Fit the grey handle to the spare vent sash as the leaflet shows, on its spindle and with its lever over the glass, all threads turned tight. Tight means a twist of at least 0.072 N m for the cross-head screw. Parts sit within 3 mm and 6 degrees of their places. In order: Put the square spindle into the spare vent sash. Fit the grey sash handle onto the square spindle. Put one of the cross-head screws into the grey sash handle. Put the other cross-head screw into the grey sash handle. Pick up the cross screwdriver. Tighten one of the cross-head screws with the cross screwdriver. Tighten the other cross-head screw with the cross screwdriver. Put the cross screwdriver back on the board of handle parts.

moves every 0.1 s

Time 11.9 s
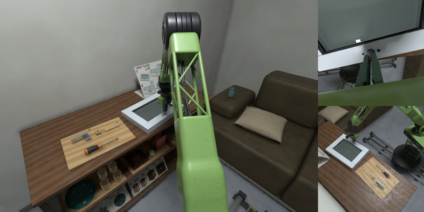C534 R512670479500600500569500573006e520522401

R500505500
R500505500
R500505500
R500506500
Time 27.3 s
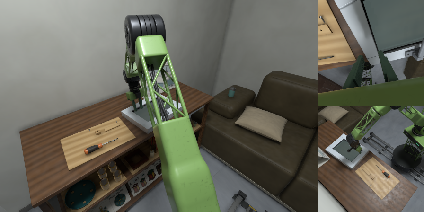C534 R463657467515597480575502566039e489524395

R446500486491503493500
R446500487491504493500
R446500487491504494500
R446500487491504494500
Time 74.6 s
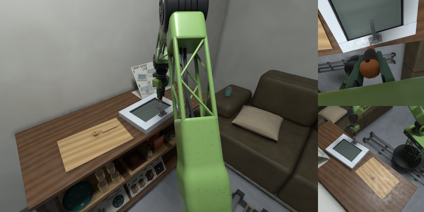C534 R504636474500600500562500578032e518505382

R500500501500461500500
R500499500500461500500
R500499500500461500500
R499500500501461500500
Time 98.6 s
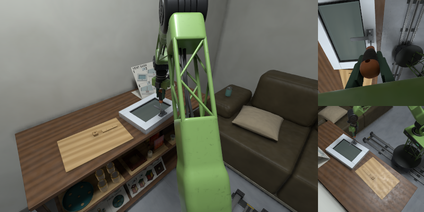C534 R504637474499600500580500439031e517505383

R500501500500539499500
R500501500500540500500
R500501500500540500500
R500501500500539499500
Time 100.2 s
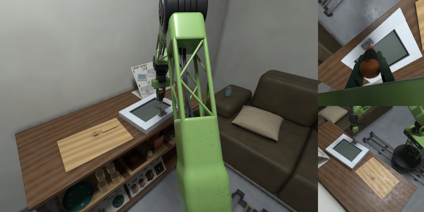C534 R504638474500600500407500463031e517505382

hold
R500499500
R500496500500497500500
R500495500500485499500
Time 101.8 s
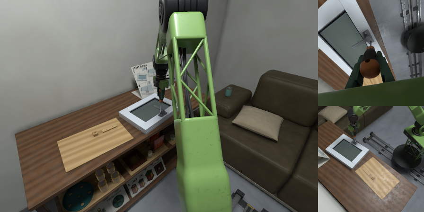C534 R504636474500600500560500420032e517505382

R500500500500461500500
R500500500500461500500
R500500500500460500500
R500499500500460500500
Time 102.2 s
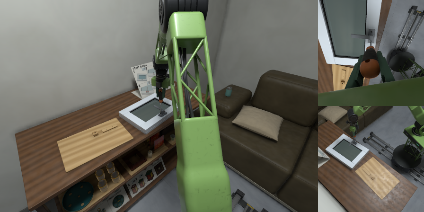C534 R504636474500600500595500470032e517505382

R500500500500461500500
R501500500500461500500
R501500500500461500500
R500500500500461500500
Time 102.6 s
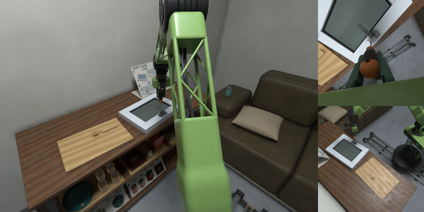C534 R504636474500600500596500529032e518505382

R500499500500461500500
R500499501500461500500
R500500501500460500500
R500500500500460500500
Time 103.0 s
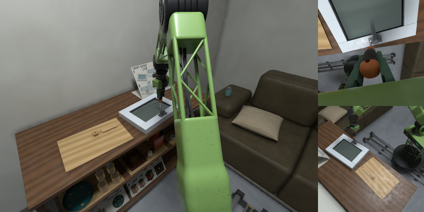C534 R504636474500600500561500579032e518505382

R500500500500461500500
R500500500500461499500
R500500500500461499500
R499499500500461500500
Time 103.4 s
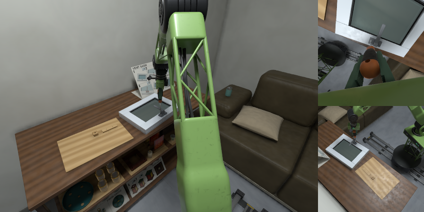C534 R504636474500600500505500600032e517505382

R500499500500461500500
R500500500500460500500
R500501500500468500500
R500504500500485500500
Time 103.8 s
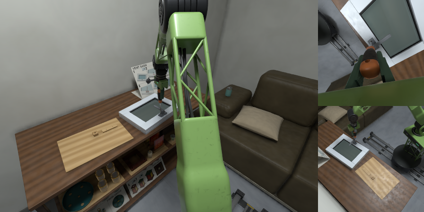C534 R504637475500600500456500590032e517505382

R499505500500496500500
R500504500
hold
hold
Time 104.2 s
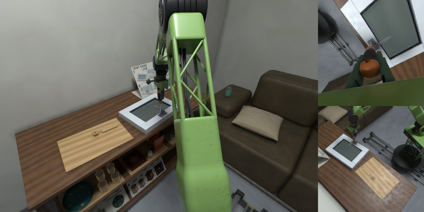C534 R504638475500600500454500589032e517505383

R500501500500517500500
R500501500500534500500
R500501500500540500500
R500501500500540500500
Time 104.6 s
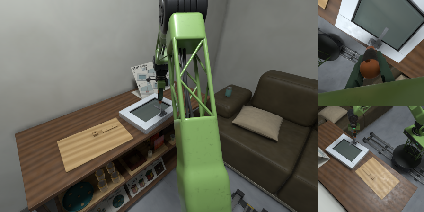C534 R504638475500600500501500600032e517505383

R501501500500540500500
R501501500500540500500
R500501500500540500500
R500501500500540499500
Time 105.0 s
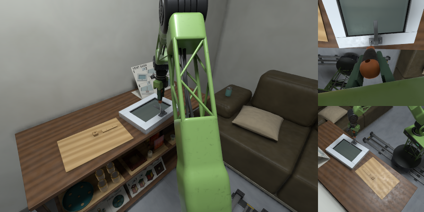C534 R504638474500600500559500581032e517505383

R500501500500539500500
R500501500500539500500
R500501500500540500500
R500501500500540500500
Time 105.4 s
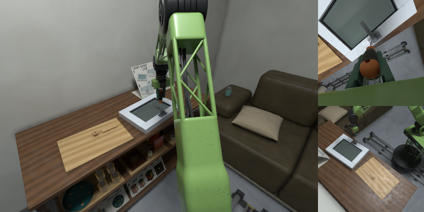C534 R504638474500600500595500532032e517505383

R500501500500539500500
R500501500500539500500
R500501500500540499500
R500501500500540500500
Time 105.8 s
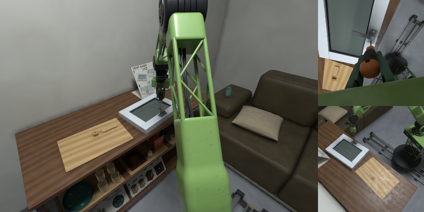C534 R504638474500600500596500471031e517505383

R500501500500539500500
R500501500500539500500
R500501500500540499500
R500501500500540499500
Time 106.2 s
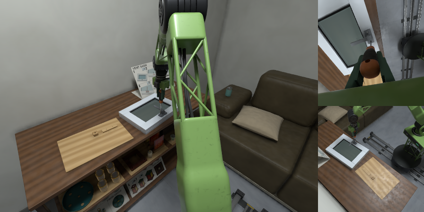C534 R504638474500600500562500421032e517505383

R500501500500539500500
R501501500500537500500
R501501500500532499500
R500501500500528499500
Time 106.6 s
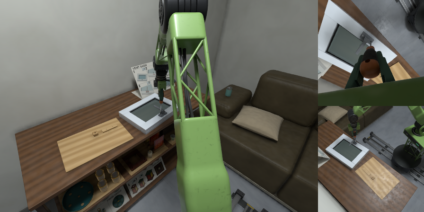C534 R504638474500600500513500401032e517505382

R500501500500527499500
R500501500500527500500
R500501500500527500500
R500501500500527499500
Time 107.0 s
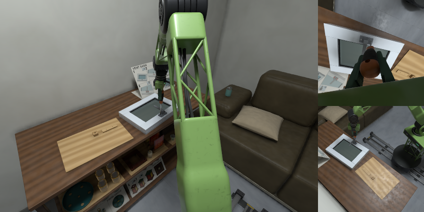C534 R504638474500600500471500404032e517505382

R500501500500527499500
R501501500500527500500
R501501500500528500500
R500501500499528499500
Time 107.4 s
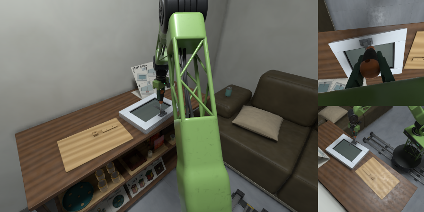C534 R504638474500600500434500425032e517505382

R500501500499527499500
R500501500500527500500
R500502500500528500500
R500502501500522500500
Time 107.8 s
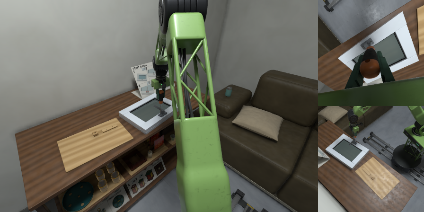C534 R504638474500600500410500457031e517505383

R500502500500511500500
hold
hold
hold
R500498500500499500500
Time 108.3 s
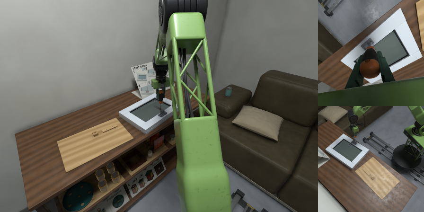C534 R504638474500600500408500462031e517505382

R500496500500494500500
R500495500500480500500
R500496500500466500500
R500500500500461500500
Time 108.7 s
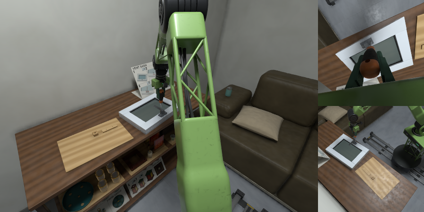C534 R504636474500600500423500437032e517505382

R500500500500460500500
R500499500500460500500
R500500500500460500500
R500500500500460500500
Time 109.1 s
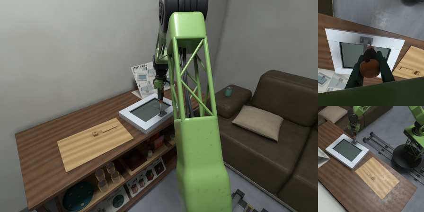C534 R504636474500600500474500403032e517505382

R501500500500460500500
R501500500500460500500
R500500500500460500500
R500501500500470500500
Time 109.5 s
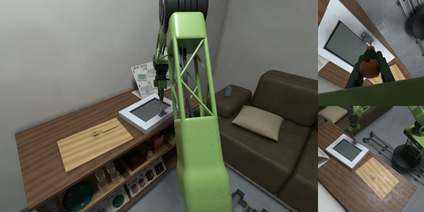C534 R504637474500600500535500406032e517505382

R500504500500487500500
R500505500
hold
hold
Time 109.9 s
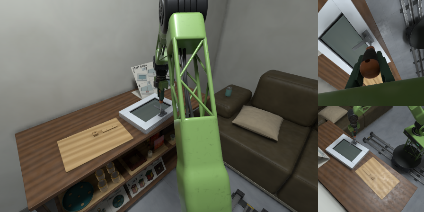C534 R504638474500600500546500411032e517505383

R500501500500510500500
R500501500500520500500
R500501500500524500500
R500502500500526500500
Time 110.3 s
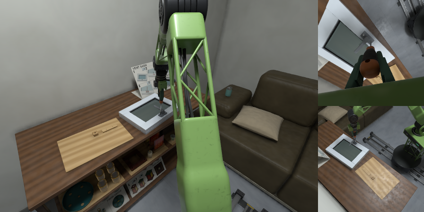C534 R504638474500600500524500403031e517505382

R500502500500521500500
R500501500500514500500
R500500500500497500500
hold
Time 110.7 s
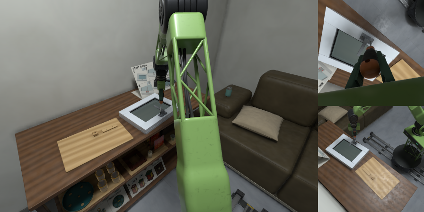C534 R504638474500600500509500400032e517505382

hold
hold
hold
R500501500500507500500
R499502500500513500500
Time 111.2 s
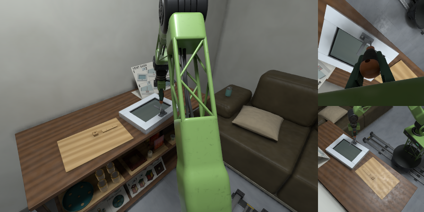C534 R504638474500600500507500400031e517505382

R499502500500515500500
R499502500500516500500
R500502500500511500500
hold
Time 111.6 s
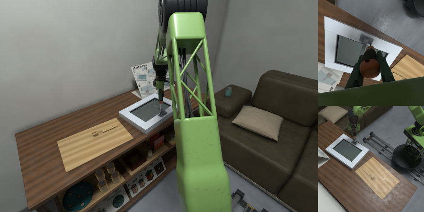C534 R504638474500600500488500401031e517505382

hold
R500502501499509500500
R500502501499517500500
R500502500500520500500
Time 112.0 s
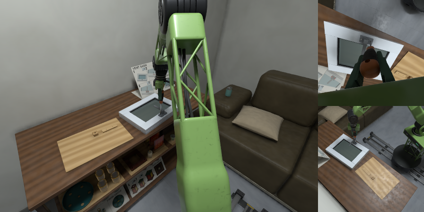C534 R504638474500600499477500403032e517506383

R500502500501519500500
R499502500500512500500
hold
R500502500
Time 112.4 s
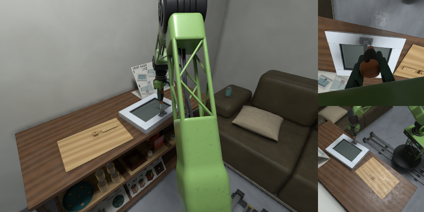C534 R504638474500600500462500408032e517506383

hold
hold
R500501500500498500500
R500498500500495500500
